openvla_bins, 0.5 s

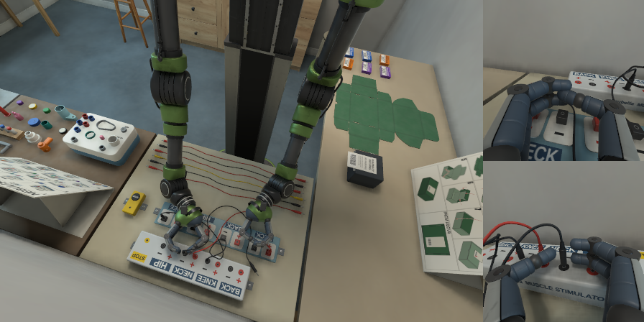R -179 284 682, -3 84 -55, -100 -7 -5, 19, tips 0 -19 130, 12 17 131, -12 17 130. L 46 275 703, -12 86 -50, -99 -12 4, 0, tips 0 1 124, 12 2 128, -12 2 128. Base. Camera 810, 6 -52 -85

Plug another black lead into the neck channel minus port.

129 128 123 148 127 130 36 128 128 128 128 128 128 128 128 128 128 128 128 128 128 128 1 128 128 128 128 128 128 128 128 128 128 128 128
